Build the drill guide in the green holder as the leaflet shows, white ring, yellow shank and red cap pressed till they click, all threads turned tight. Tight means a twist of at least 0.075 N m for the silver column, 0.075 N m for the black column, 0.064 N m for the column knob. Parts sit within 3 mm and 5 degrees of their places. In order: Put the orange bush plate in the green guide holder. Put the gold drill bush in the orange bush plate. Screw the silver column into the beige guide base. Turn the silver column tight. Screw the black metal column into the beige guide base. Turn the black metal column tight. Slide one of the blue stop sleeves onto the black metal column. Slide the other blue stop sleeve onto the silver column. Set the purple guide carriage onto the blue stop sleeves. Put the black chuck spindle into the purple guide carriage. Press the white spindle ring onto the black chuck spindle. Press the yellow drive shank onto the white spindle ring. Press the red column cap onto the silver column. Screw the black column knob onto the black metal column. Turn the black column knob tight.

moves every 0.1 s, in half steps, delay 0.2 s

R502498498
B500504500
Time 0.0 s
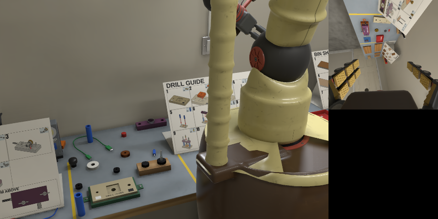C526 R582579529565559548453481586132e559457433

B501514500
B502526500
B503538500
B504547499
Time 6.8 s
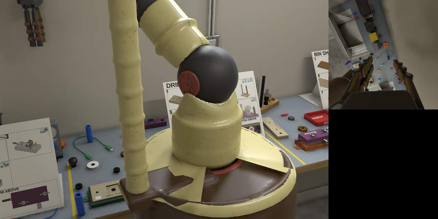C526 R381577548500600496496504600062e456505476

R504554496e489574511
R506550496e489572511
R506542496e489570511
R506542498e489570513
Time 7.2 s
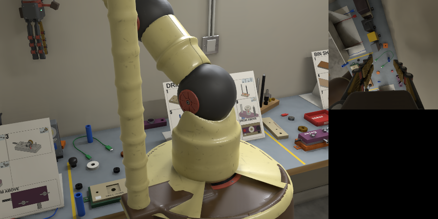C526 R381589548500600496496504600062e456517477

R504540498e487570513
R504540498e487568513
R504538496e489564511
R504538496e489564511
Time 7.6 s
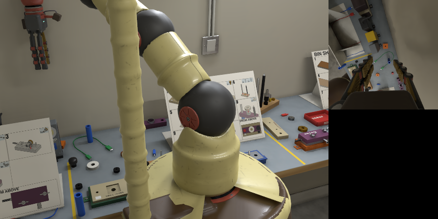C526 R381600548500600496496504600062e456526477

R504534496e489564511
R504536496e489566511
R504538498e489568511
R504540498e489566511
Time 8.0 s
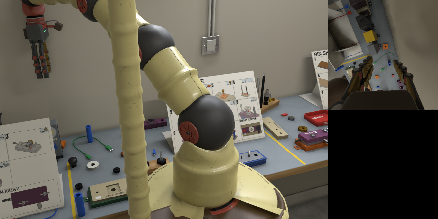C526 R381608548500600496496504600062e456535477

R504538498e489564511
R506538496e489562511
R506534496e489564511
R504538498e489566511
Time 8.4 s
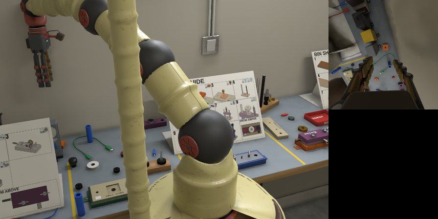C526 R381618548500600496496504600062e456544477

R504536498e489564511
R504538498e489564511
R504538496e489564511
R504538496e489564511
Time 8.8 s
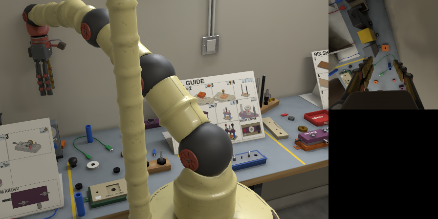C526 R381626548500600496496504600062e456553477

R504536498e489564511
R504536498e489564511
R504536498e489564511
R504532496e489562511
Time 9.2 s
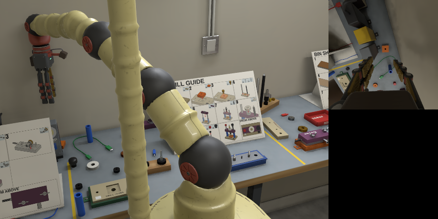C526 R381636548500600496496504600062e456562477

R504524498e489558511
R504514498e489546511
R504504498e489534511
Re490524509
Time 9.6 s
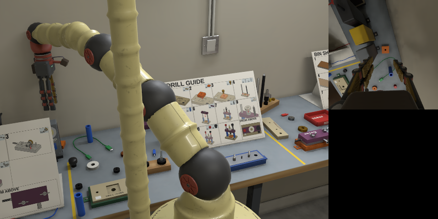C526 R381642548500600496496504600062e456571477

hold
hold
hold
R502506502
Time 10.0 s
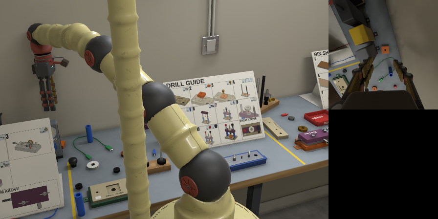C526 R381643548500600496496504600062e456572477

R500518506
R497540510498502500500
R495558512
R498574508
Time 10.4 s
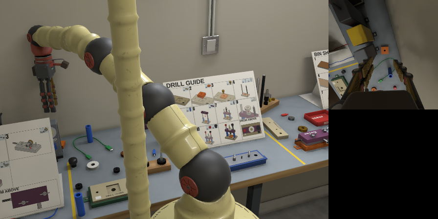C526 R380646549500600496496504600062e455574478

R502580500
R504582496
R504580496
R504582498
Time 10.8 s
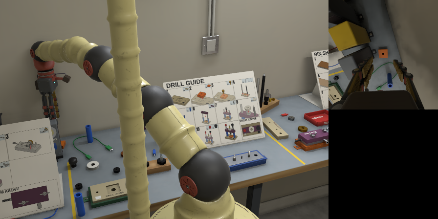C526 R379663551501600495497505600062e453580480

R504582498
R504570498
R504554498
R504536496
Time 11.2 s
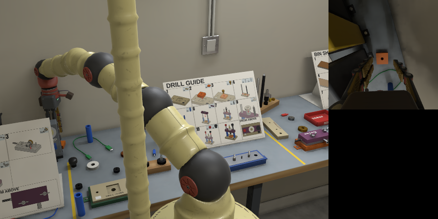C526 R379681551501600495497505600062e452586482

R504524496
R502510498
R502502498
hold
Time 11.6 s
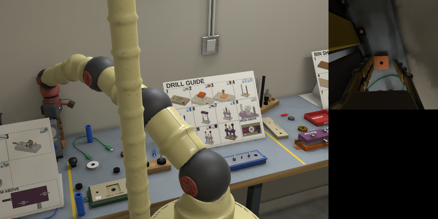C526 R379689551501600495497505600062e451589482

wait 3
R504494498
R506492496
hold
hold
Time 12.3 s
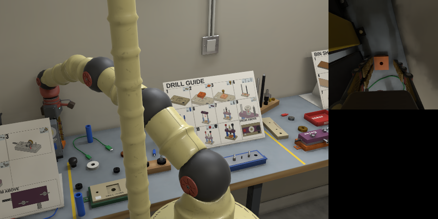C526 R379689551501600495497505600062e451589483

hold
R504496498500500502471
R504496498
hold
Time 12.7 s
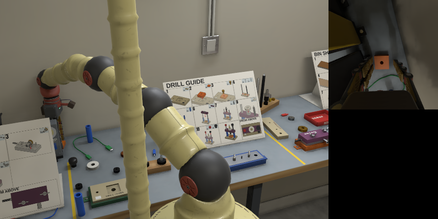C526 R380689551500600495497505600062e451589482

hold
hold
hold
hold
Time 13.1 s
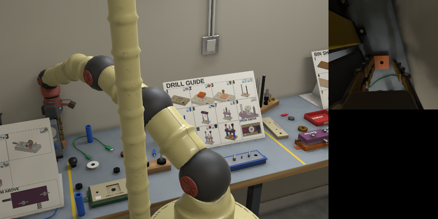C526 R380689551500600495497505600051e452588482

hold
hold
hold
hold
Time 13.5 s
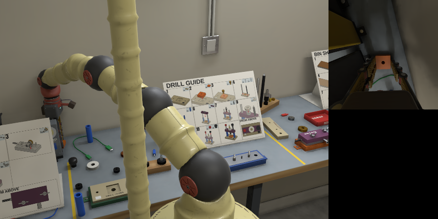C526 R380689551500600495497505600043e452588482

hold
R502488498
R502476498
R502452498
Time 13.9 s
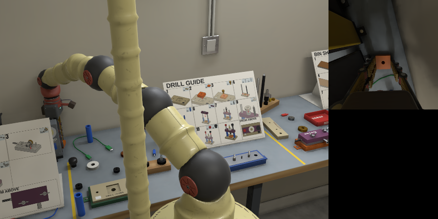C526 R380689551500600495497505600043e452588482

R504430498
R504406498
R506394496
R506386494502500500500
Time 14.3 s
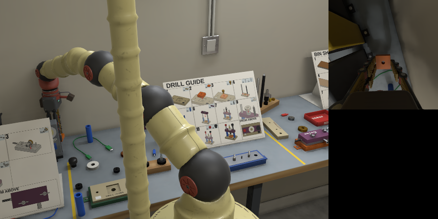C526 R380678551500600495497505600043e453584481

R510388491504498502500
R513386485506498504500
R521394477508498506500
R532424466511498511500
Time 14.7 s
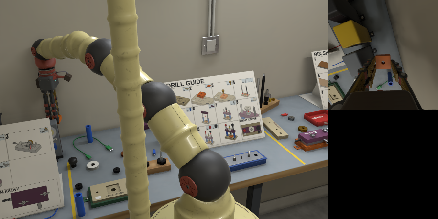C526 R381655550498600498496502600043e456574478

R542452456515496513500
R549468448517494515500
R555478441519494517500
R561488433519494517500
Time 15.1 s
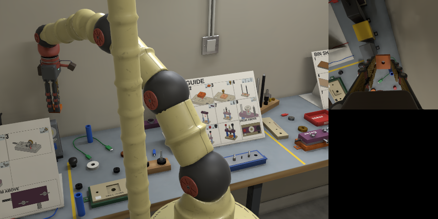C526 R387641542490599507494492599043e467555466

R570496425517492513500
R572500420515492511500
R572514420510492506500
R572526422504492500500
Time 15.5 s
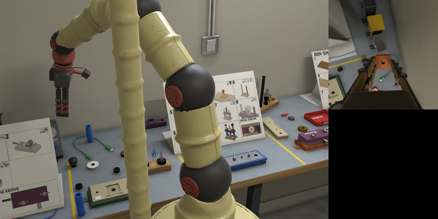C526 R398639530478596519491478597043e485537447

R570536423500494496500
R568540423500494496500
R568540423498492496500
R570538423498492496500
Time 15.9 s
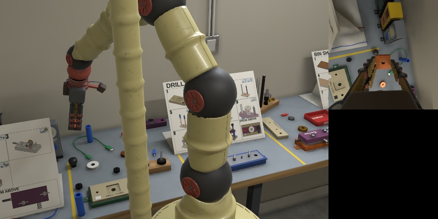C526 R415646511475594524486472595043e499531433

R572540424496492494500
R572540424494492492500
R570540421489492487500
R568540423485494481500
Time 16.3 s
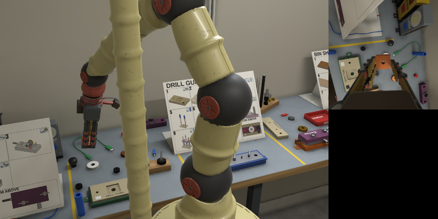C526 R430655494477595521479474594043e508528423

R568540425479494477500
R566540427475492473500
R553548443479494477500
R536558460485496483500
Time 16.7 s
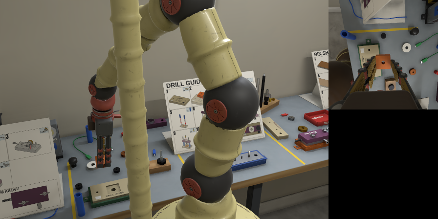C526 R444664478489599509472488595043e512528419

R521552479491498490500
R508536492
R504516498
hold
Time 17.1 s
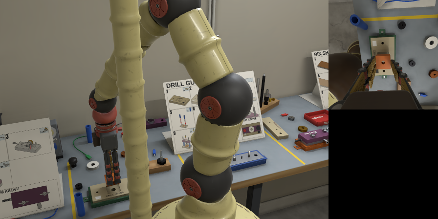C526 R450676471500600499468501595043e506530425

hold
hold
hold
hold
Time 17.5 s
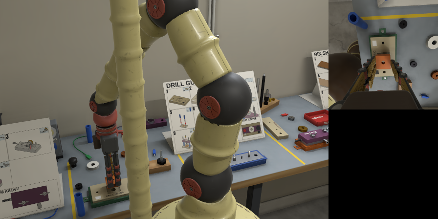C526 R451677471500600500468500595043e504531426

hold
R500498500
hold
hold
hold
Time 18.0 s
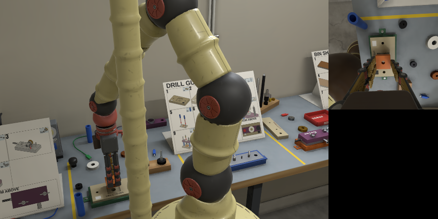C526 R450677471500600500468500595043e504531426

R504506500
R504516500500502500500
R504522500500504500500
R502520500
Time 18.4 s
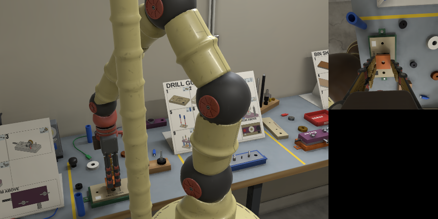C526 R450679471500600499469501595043e504531426

R502512500
R502504498
R504500498
R504502498
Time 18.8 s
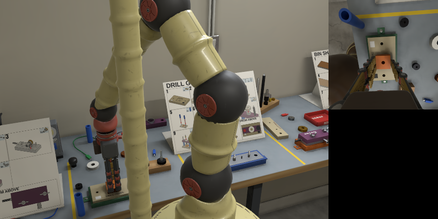C526 R450683472500600499470501595043e501533429

hold
R504504498
R504506498
R504510498
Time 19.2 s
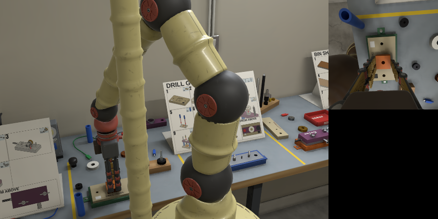C526 R450683472500600499470501595043e501533429

hold
hold
hold
R504502498
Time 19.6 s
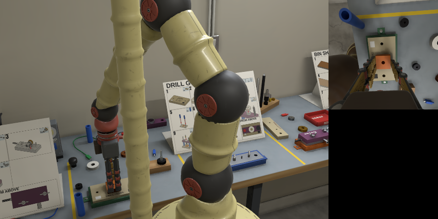C526 R450683472499600498470501595043e501533429

R504496496
hold
hold
R504498498
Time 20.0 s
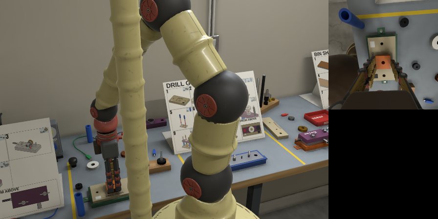C526 R450683472500600499470501595043e501533429

R504500500
hold
R502500498
hold
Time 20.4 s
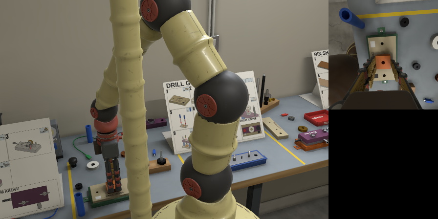C526 R450683471500600499470501595043e501533429

hold
R504500498
hold
R504502500
hold
R504506500
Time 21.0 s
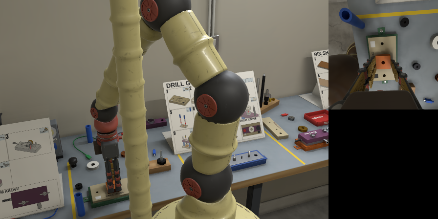C526 R450683471500600499470501595043e501533429

R504508498
hold
R504508498
hold
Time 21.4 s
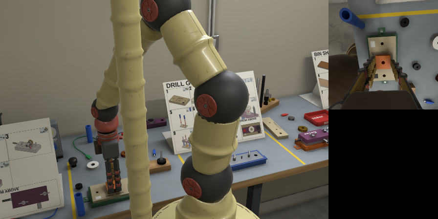C526 R450683471499600499470501595043e501533429

hold
R504502498
R502496498
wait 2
R502498500
R502500500
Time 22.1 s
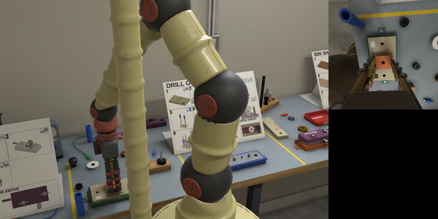C526 R450683471500600499470501595043e501533429

hold
R502500498
hold
R504500498
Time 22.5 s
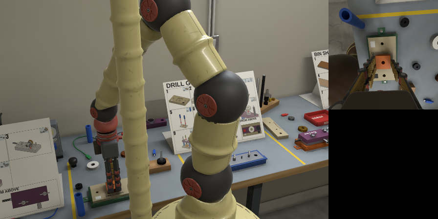C526 R450683471500600499470501595043e501533429

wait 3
R506502500
hold
R504502502
R502502500
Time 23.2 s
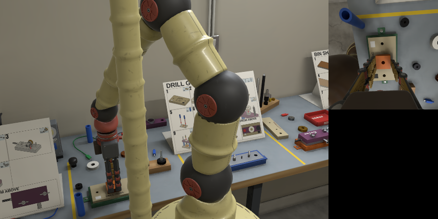C526 R450683471499600499470501595043e501533429

hold
R500504498
R502506498
R502508498
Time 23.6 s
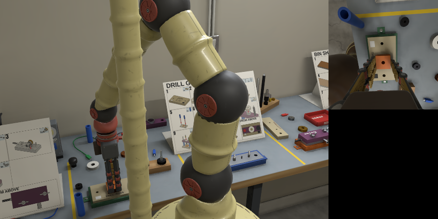C526 R450683472501600500470500595043e501533429

hold
hold
R502500498
R502496498
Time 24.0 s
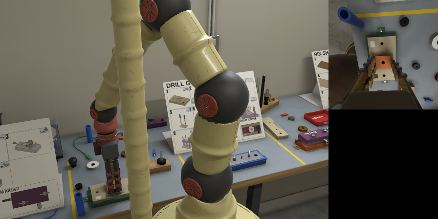C526 R450683472500600501470500595043e500533429

R502494498
R502496498
R500496496
R500498496
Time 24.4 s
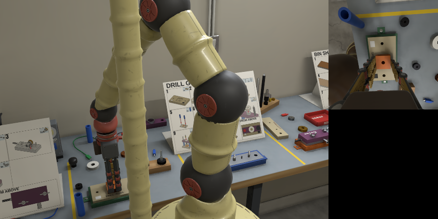C526 R450683472500600499470501595043e501533429

hold
R502498498
hold
R504498498
hold
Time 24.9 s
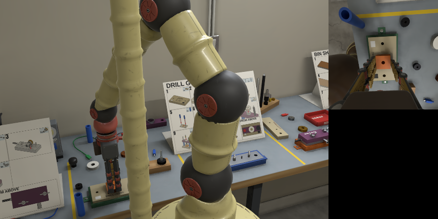C526 R450683471500600500470500595043e501533429

R504498500
hold
R504496502
hold
R502496502
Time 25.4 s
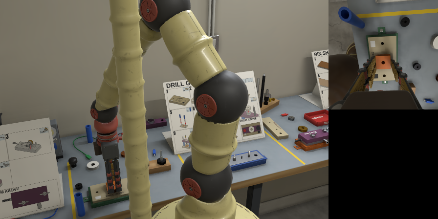C526 R450684471500600499470501595043e501533429

hold
R500498502
hold
R498496500
hold
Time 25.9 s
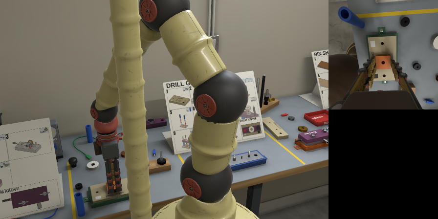C526 R450684471500600499470501595043e500533429

R498496498
R500500498
R502504500
hold
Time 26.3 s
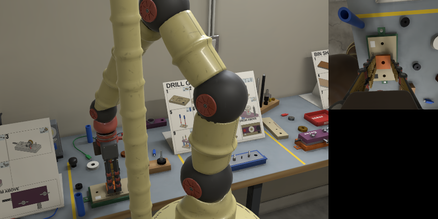C526 R450684471501600499470501595043e500533429

hold
R502500498502500502511
hold
hold
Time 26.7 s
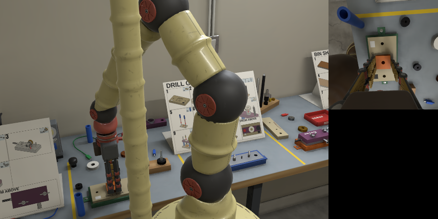C526 R450684471501600499470501595043e500533430

hold
hold
hold
hold
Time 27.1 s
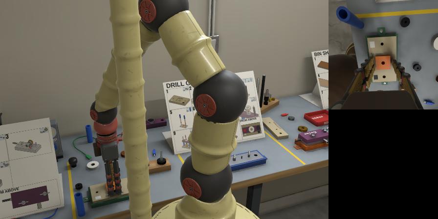C526 R450685471500600500470500595054e500533429

hold
R504498500
hold
R502492498
R502480498
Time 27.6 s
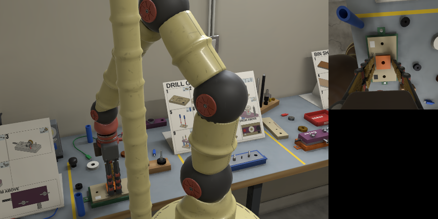C526 R450685471500600500470500595054e500533429

R502464500
R502446500
R502444498
R502456498
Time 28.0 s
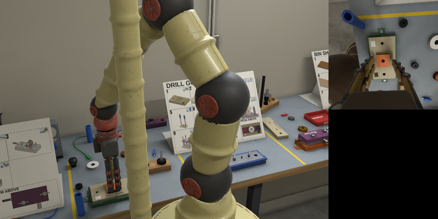C526 R450680472500600500470500595054e502532427

R502474500
hold
hold
hold
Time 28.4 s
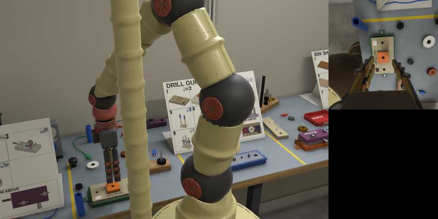C526 R450672471499600500470500595054e507529423

hold
hold
hold
R504496498
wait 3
B500498500
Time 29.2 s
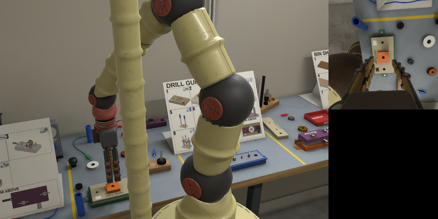C526 R450672471500600500470500595054e507529423

B499490500
B498479500
B497467500
B496457500
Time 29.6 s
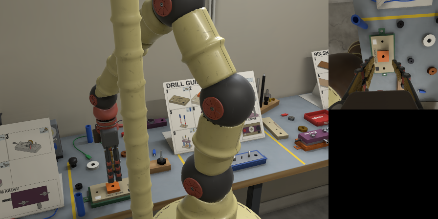C526 R452672472500600500470500595054e509529424

B496449500
B495442500
B494437500
B494433499
